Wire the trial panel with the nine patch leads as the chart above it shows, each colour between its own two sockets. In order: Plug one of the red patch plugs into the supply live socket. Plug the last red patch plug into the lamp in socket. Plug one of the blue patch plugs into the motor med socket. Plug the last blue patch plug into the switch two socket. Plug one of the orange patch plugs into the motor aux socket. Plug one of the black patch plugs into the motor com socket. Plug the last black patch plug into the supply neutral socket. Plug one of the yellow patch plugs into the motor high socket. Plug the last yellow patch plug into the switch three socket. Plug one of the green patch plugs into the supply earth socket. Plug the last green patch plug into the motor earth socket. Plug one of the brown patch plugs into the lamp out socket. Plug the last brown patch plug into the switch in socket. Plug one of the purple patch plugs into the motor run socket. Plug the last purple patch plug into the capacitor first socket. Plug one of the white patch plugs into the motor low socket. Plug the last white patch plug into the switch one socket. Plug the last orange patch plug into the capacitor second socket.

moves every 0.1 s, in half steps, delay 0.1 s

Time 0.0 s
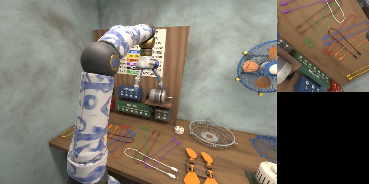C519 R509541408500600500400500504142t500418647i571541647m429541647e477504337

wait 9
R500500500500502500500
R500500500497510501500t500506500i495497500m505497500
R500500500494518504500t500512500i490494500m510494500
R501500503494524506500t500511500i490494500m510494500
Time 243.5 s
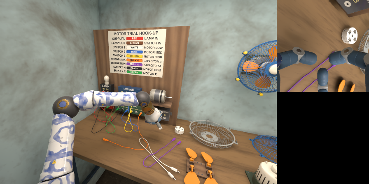C519 R534604418541581542590470469022t500481632i516509633m483510633e428554369

R564546463497508503500
R554542472497506501500
R546542482497506501500
R535540491
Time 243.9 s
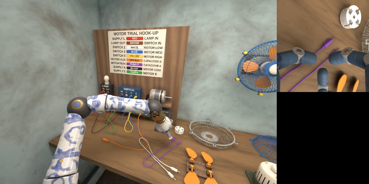C519 R547614411541583538589472465022t500481632i516509633m483510633e440556373

R524534498
R511520499500502500500
hold
hold
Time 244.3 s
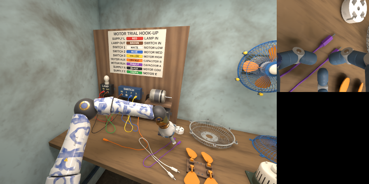C519 R551620410541583537589472464022t500481632i516509633m483510633e446558375

R500498500
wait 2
R506508508
R514516515
R521524520501498498500
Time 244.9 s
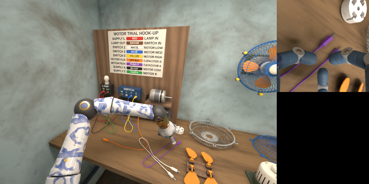C519 R551620411541583537589472463022t500481632i516509633m483510633e446559376

R520528522
R517528518
R514528515
R509524510
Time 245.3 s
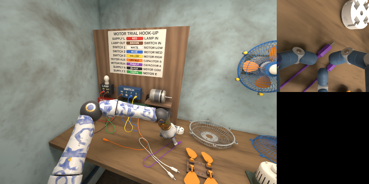C519 R556626415542583537589471464022t500481632i516509633m483510633e450563379

R506522506
R503516503
R502512501
Rt500503500i498498500m502498500
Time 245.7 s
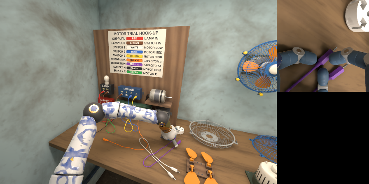C519 R557630417542583538589471464022t500481632i516509633m484510632e452565380

Rt500505501i496497500m504497500
Ri496497500
Rt500504501i495498500m504496500
Rt500504500i495498500m504496500
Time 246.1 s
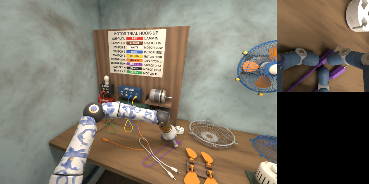C519 R557630417542583538589472464015t500486632i513507633m486509633e452565380

Rt500504500i495498500
Rt500504500i499500500m504496500
Rt500499500m501498500
Rt500503498i496497498m503497498
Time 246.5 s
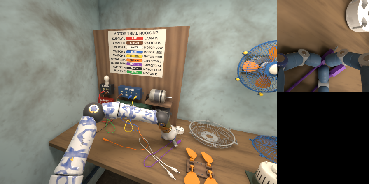C519 R557630417542583538589471464009t500488633i511506633m490508633e452565380

Rt500504497i494496497m505495496
Ri493496497
R502504501t500505496i493496496m506495495
R501502503
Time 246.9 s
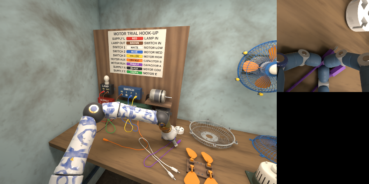C519 R557630417542583538589471464007t500488633i509505631m490507633e452565380

R501496503
R502490501
R500480500
R500472500t500504497i500500501m504496496
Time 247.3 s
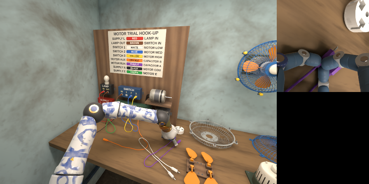C519 R557630417542583537589471464004t500488633i506503629m490507633e452565380

R500464500
R500462500t500502500i501501502m502498499
R500474500
hold
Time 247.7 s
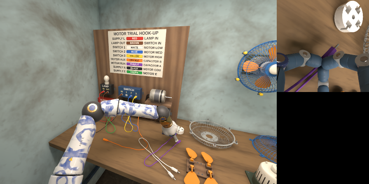C519 R557622417542583538589471464002t500490632i506503630m491506632e452563379

Rt500502499i500500501
hold
R498496499t500503498i499499500m503497497
R496478501500498500500i498499499m504497497
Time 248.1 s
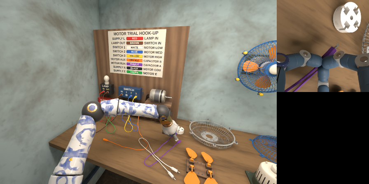C519 R557621417542583538589471464002t500490633i506504631m491506633e452563378

R491458501t500504497i497498498m505496496
R477446505502494501500t500505497m506496495
R461444510500490500500m506496496
R440446513501486498500
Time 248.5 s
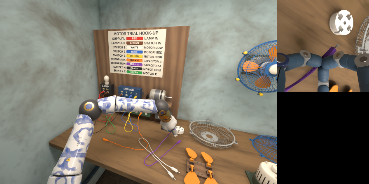C519 R554612418541582540590472467001t500490633i505503630m491506633e450560376

R424456518501482498500i497498498m506495495
R410468522502480501500e438474472
R406484527502478501500t500506496i496497497m507495494e435480474
R402500532503476499500i495497497m508494494
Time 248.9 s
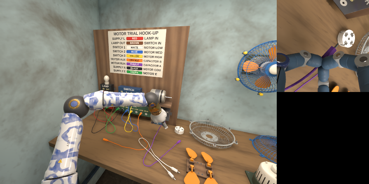C519 R539604421537582544593471477001t500491633i505503630m492506633e438554371

R404512535502476501500
R412524542500478500500t500505497i497498499m506495496
R421532551500478500500i496497498m507495495
R439536560502482501500i497498498m506495495
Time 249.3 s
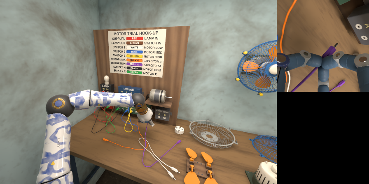C519 R516607431528581552595470495001t500491633i505503631m492506633e426551365

R461532565502486501500t500506496i496498497
R481526568500490500500
R498516563500494500500
R507508553502496501500i495497497m508495494
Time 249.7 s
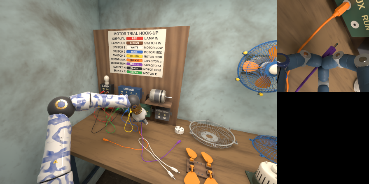C519 R509614445523581554595470504001t500491633i505503631m492506633e424554368

R511504542t500507495i495497496m508494493
R509500524t500506496i495497497m508494494
Ri496498498m506495495
hold
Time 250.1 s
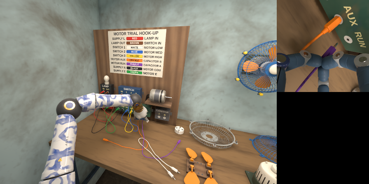C519 R510614452522580555595470505001t500491633i505503631m492506633e428558374

hold
hold
hold
hold
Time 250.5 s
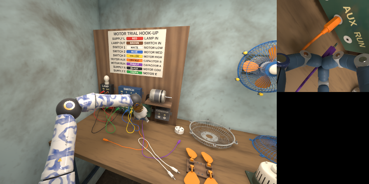C519 R510614452523580556595470505001t500491633i505503631m492506633e428558374

hold
hold
hold
hold
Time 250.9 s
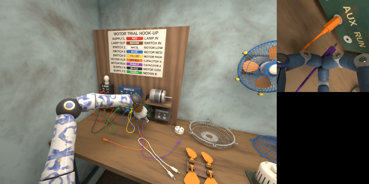C519 R510614452523580556595470505001t500491633i505503631m492506633e428558374

hold
R501494503503502499500
R503490503505506498500
R504490506506506496500
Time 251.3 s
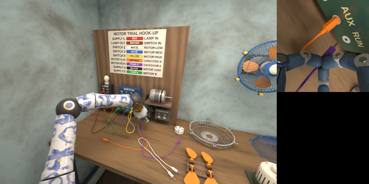C519 R511613452524579556595469503001t500491633i505503631m492506633e428558373

R506492508505506498500
hold
hold
R500498500
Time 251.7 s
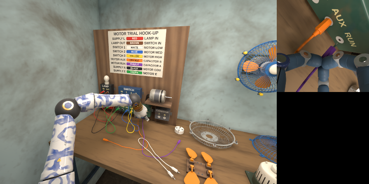C519 R512612453527577558595468499001t500491633i505503631m492506633e427558374

hold
hold
hold
R499500504501500498500
R500502506
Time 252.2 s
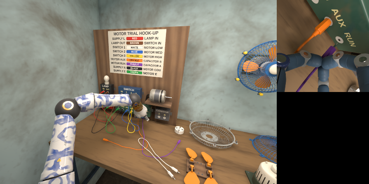C519 R512612454527577558595468499001t500491633i505503631m492506633e427558374

R502502507
R502500505
R502498507
R504500508
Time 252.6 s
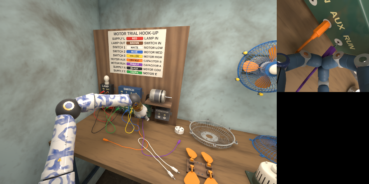C519 R512612455527577558595467499001t500491633i505503631m492506633e427559374

R503500510
R503500510
R504500508
R504500508i496497497m507495494
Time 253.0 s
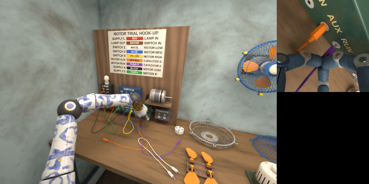C519 R512612456527577558595467499001t500491633i505503631m492506633e428560375

R502500507t500507496i495497497m508494494
Rt500507495i494496496m509494493
hold
hold
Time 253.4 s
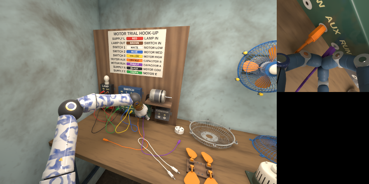C519 R513612457527577558595467499001t500491633i505503631m491506633e429561376

hold
hold
hold
hold
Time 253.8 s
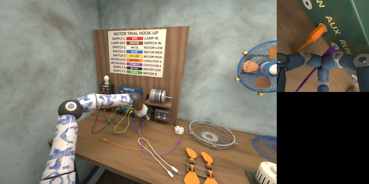C519 R513612457527577558595467499001t500491633i505503631m491506633e429560376

hold
hold
hold
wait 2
R501500503507500498500t500510493i492495493m512492490
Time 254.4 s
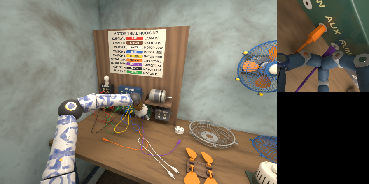C519 R513612457527577558595467499001t500491633i505503631m491506633e429560376

R501500503512500496500t500516487i484490485m520488481
R502500505515500493500t500522480i477487474m527484469
R502500507513500492500i477486474
R503500510515500493500t500523480
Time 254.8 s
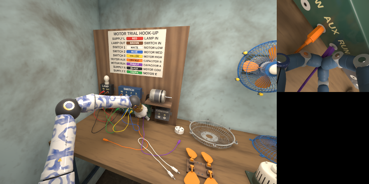C519 R513612458530571564593464496000t500491633i504503630m491506633e427559374

R505500510515500494500
R506500513
R506500515503502497500
R506500515
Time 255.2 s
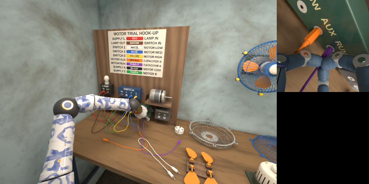C519 R513612459532565569592462494000t500491633i504503630m491506633e427557372

R506500515
hold
R506500515
hold
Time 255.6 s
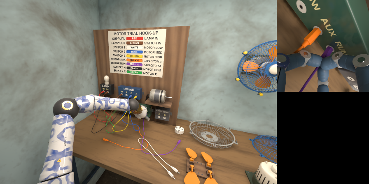C519 R513612459533565569592461493000t500491633i503503630m491506633e427557372

hold
hold
R507500517
R508498520
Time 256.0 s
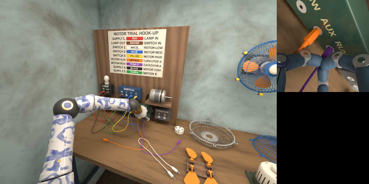C519 R513612459533565569592461493000t500491633i503502630m491505633e427557372

R506498519
hold
hold
hold
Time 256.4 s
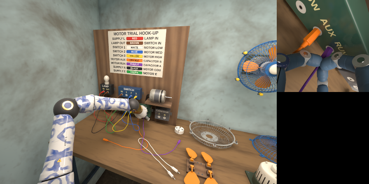C519 R513612459532565569592461493000t500490634i503502629m490505633e427558373

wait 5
R506500519
hold
hold
hold
hold
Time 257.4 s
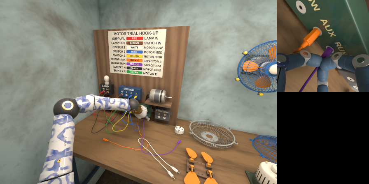C519 R513612459532565569592461493000t500490633i503502629m490505633e427558373

hold
hold
hold
hold
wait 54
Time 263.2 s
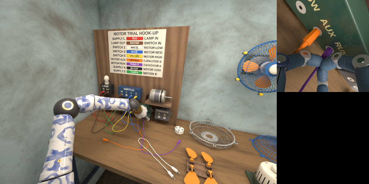C519 R513612459532565569592461493000t500490633i502502629m490505633e427558373

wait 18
R503500510t500522480i480488477m528485470
R500500500t500514488i489493488m519490482
R499500497t500501496i503501499m505498494
R499498497500500500500t500494499i511505503m497503499
R499496497t500493499m495503499
